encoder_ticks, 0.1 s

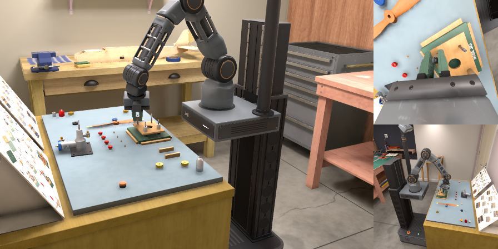R joints -8 26 120 -24 47 -42, 419 -3 87, -12 -32 -94, -94 35 0, 13. Torso joints 532. Base. Camera 852 1285 550, -42 -84 -34, -90 44 2
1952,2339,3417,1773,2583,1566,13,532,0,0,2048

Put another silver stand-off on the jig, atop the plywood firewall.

1952,2358,3417,1765,2564,1577,0,532,0,0,2048
